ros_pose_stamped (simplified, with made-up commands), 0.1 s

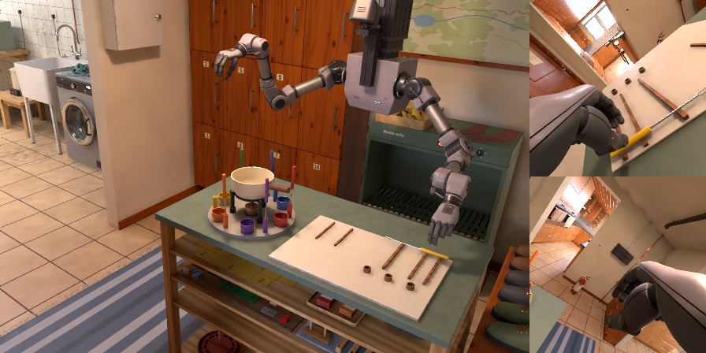R 644 -405 500, 46 -2 -89, 89 9 45, 30, tips 15 25 125, 22 69 125, 5 70 125, -11 40 66, -27 38 59. L 530 632 77, 17 4 -99, -97 -15 -17, 18, tips 15 -30 125, 22 -63 125, 5 -63 125, -11 -40 66, -27 -38 60. Base. Camera 1959 1196 931, -65 -65 -41, -72 70 3
right_pose: {position: {x: 0.6441, y: -0.4051, z: 0.5004}, orientation: {x: 0.658, y: 0.715, z: 0.152, w: 0.180}}
right_gripper: {position: 0.0299}
right_thumb: {thumb_x: 0.0150, thumb_y: 0.0246, thumb_z: 0.1248}
right_index: {index_x: 0.0225, index_y: 0.0693, index_z: 0.1254}
right_middle: {middle_x: 0.0050, middle_y: 0.0695, middle_z: 0.1254}
right_ring: {ring_x: -0.0113, ring_y: 0.0401, ring_z: 0.0661}
right_little: {little_x: -0.0271, little_y: 0.0377, little_z: 0.0593}
left_pose: {position: {x: 0.5305, y: 0.6320, z: 0.0773}, orientation: {x: -0.758, y: 0.647, z: -0.052, w: 0.068}}
left_gripper: {position: 0.0178}
left_thumb: {thumb_x: 0.0147, thumb_y: -0.0304, thumb_z: 0.1246}
left_index: {index_x: 0.0219, index_y: -0.0628, index_z: 0.1251}
left_middle: {middle_x: 0.0050, middle_y: -0.0635, middle_z: 0.1251}
left_ring: {ring_x: -0.0113, ring_y: -0.0402, ring_z: 0.0661}
left_little: {little_x: -0.0271, little_y: -0.0379, little_z: 0.0598}
base: {forward: 0.0000, left: 0.0000, turn_left: 0.000}

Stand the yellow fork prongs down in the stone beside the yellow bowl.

right_pose: {position: {x: 0.6439, y: -0.4055, z: 0.5005}, orientation: {x: 0.658, y: 0.715, z: 0.151, w: 0.180}}
right_thumb: {thumb_x: 0.0151, thumb_y: 0.0245, thumb_z: 0.1247}
right_index: {index_x: 0.0221, index_y: 0.0694, index_z: 0.1253}
right_ring: {ring_x: -0.0116, ring_y: 0.0406, ring_z: 0.0656}
right_little: {little_x: -0.0271, little_y: 0.0376, little_z: 0.0590}
left_pose: {position: {x: 0.5285, y: 0.6414, z: 0.0654}, orientation: {x: -0.767, y: 0.637, z: -0.041, w: 0.055}}
left_gripper: {position: 0.0181}
left_thumb: {thumb_x: 0.0147, thumb_y: -0.0304, thumb_z: 0.1247}
left_index: {index_x: 0.0217, index_y: -0.0636, index_z: 0.1252}
left_middle: {middle_x: 0.0050, middle_y: -0.0636, middle_z: 0.1252}
left_ring: {ring_x: -0.0114, ring_y: -0.0402, ring_z: 0.0663}
left_little: {little_x: -0.0271, little_y: -0.0379, little_z: 0.0599}
base: {forward: -0.0001, left: -0.0001, turn_left: 0.000}
